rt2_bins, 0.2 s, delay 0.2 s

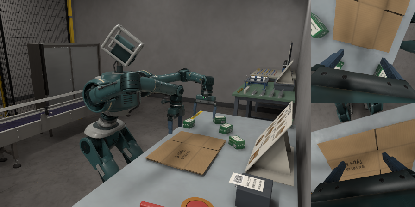R 416 -27 121, 0 0 -100, 0 100 0, 110. L 489 229 137, 0 -17 -98, -100 -2 1, 110. Base. Camera 911 -1105 577, -48 84 -26, 87 50 0

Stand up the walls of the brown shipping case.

0 128 128 128 128 128 128 0 129 129 129 130 128 128 0 128 128 128
